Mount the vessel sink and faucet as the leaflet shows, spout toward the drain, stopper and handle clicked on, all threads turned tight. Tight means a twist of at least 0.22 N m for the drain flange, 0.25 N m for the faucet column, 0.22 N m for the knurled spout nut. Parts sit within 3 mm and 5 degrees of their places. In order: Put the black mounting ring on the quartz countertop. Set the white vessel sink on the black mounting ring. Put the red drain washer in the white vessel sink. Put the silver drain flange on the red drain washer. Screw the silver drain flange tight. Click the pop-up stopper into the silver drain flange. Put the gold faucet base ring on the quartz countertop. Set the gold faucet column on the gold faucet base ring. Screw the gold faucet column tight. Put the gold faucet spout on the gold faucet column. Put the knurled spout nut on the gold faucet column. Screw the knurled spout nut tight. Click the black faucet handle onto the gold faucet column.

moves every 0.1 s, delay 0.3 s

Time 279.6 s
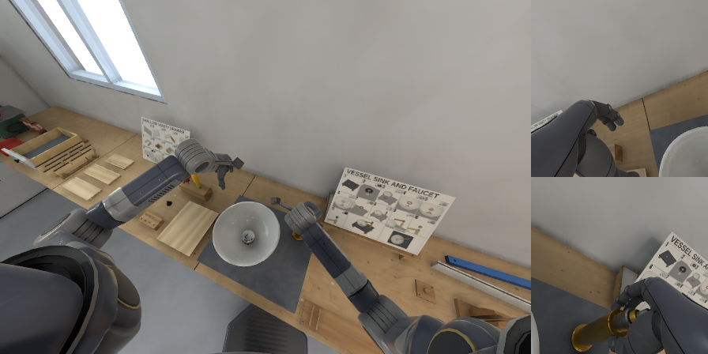C549 R539666336501600501560499580030t510524624i525568625m505570625r490543556l478542551e570632251 L464627359500600500488500401069t515495625i524412626m506412625r490460566l479461560e398595289

hold
Rt516537485i495481494m498480492 Lt500497500i500504500m500504500
Rt505514497i499493498m498493498 Lt500489500i500511500m500512500
Rt499500500i501500500m499501500 Lt500489500i500512500m500512500
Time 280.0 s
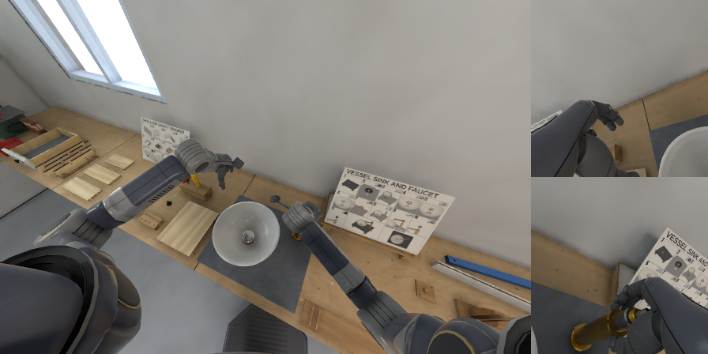C549 R540666336501600500564499577030t510524624i525568625m508570625r490543556l478542551e570631253 L464627359500600500488500401069t515495625i524412626m506412625r490460566l479461560e398595289

Rt500498500i501502500m500502500 Lt500489500i500506500m500505500
R501499498t500497500i500503500m500503500 Lt500497500i500505500m500504500
Rt501497500i500503500m500503500 Lt500498500
Rt503489500i499512500m500511500r500498504l500498504 Li499502500m500501500
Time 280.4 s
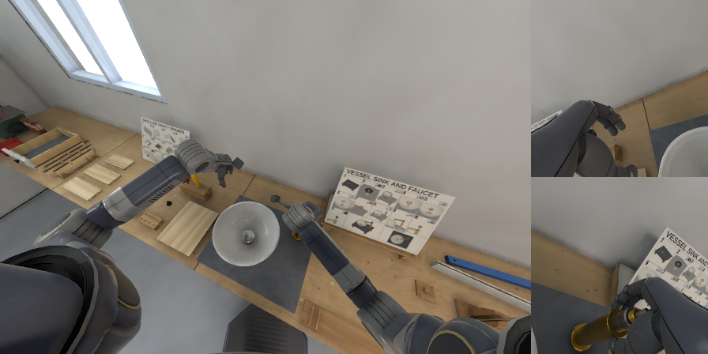C549 R540666336501600500564499577034t509522624i526570625m507572626r490543556l478542551e570631253 L464627359500600500488500401048t515486625i524422626m506423625r490460566l479461560e398595289

Rt504490500i498511500m499509500l500499503 Lt500493499i499504499m500503499r500500499l500499499
Rt504494500i498506500m499505499r500498507l501498506 Lt500498500i500501500m500501500r499500500
Li500499500
Rm500499500r500500504l500500503
